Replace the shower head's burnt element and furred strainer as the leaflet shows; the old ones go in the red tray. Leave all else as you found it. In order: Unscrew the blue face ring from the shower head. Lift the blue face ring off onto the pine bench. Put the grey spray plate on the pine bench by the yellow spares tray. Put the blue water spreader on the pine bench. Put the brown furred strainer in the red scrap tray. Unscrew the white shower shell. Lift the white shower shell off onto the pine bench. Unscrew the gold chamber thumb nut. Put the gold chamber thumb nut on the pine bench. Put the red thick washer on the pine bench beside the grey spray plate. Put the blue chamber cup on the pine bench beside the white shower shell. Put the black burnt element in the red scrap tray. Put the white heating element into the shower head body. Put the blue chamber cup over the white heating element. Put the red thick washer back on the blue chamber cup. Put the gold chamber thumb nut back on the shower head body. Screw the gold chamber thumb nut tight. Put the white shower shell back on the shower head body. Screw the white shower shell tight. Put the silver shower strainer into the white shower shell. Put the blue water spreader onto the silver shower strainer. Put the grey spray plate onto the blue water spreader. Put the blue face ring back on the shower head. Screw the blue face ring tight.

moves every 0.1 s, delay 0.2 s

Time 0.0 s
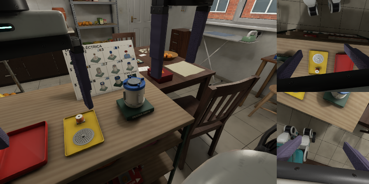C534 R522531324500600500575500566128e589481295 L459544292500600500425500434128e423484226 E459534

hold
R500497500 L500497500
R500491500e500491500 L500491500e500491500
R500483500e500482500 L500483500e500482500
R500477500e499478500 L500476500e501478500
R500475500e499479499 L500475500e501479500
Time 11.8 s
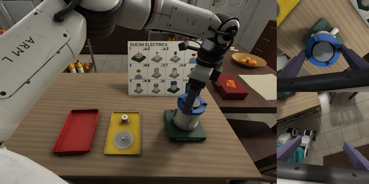C541 R597528243500600500589500455128e595479170 L550588336500600500558500581104e481505312 E527541

hold
hold
L500500499500500500500
hold
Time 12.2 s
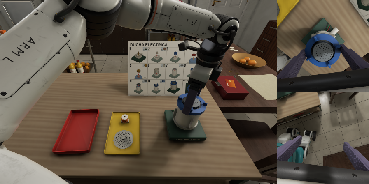C541 R597528243500600500589500455128e595479171 L550588336500600500559500581114e481505312 E527541

L500499501500504500500
L500500501500525500500
L500500500500546500500
L500500500500556500500
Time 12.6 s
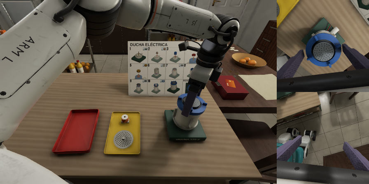C541 R597528243500600500589500455128e595479171 L550588335500600500561500580118e481505312 E527541

L500500501500558500500
L500500500500558500500
L501500500500558500500
L500500500500559500500
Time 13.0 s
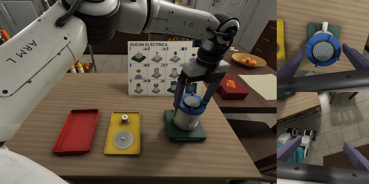C541 R597528243500600500589500455128e595479171 L550588335500600500599500514118e479509315 E527541

L500500500500558500500
L500500500500558500500e499504502
L500500500500558500500
L500500500500558500500
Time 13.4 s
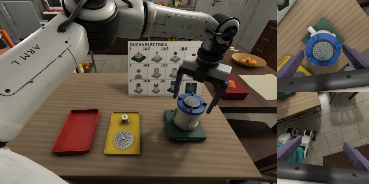C541 R597528243500600500589500455128e595479171 L550588335500600500573500432118e478513317 E527541

L500501500500558500500
L500500500499558500500
L500500500499558500500
L500500500500558500500
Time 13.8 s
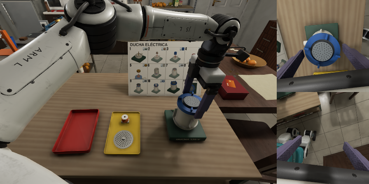C541 R597528243500600500589500455128e595479171 L550588335500600500494500400118e478515318 E527541

L500500500500558500500
L500500500500558500500e500503501
L501500500500558500500
L501500500500559500500
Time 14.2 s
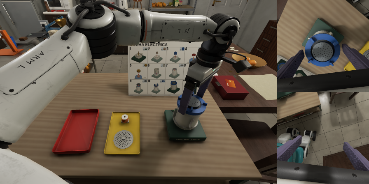C541 R597528243500600500589500455128e595479171 L550588335500600500419500442118e477518319 E527541

L500500500500555500500
L499500501500533500500
L500500500500511500500
L500500500
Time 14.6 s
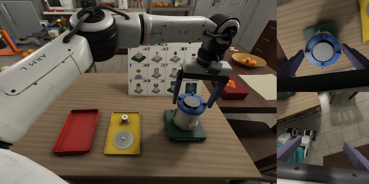C541 R597528243500600500589500455128e595479171 L551588336500600500403500525118e477520319 E527541

hold
L500500500500500500460
L500500500500500500460
L500500500500500500460
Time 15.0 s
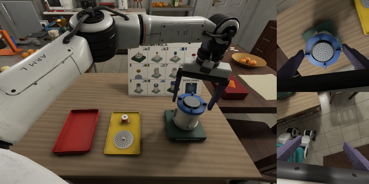C541 R597528243500600500589500455128e595479171 L550588336500600500406500534118e477520320 E527541

L500500500500500500460
L500500500500496500490
L500500500500475500490
L500500500500454500490
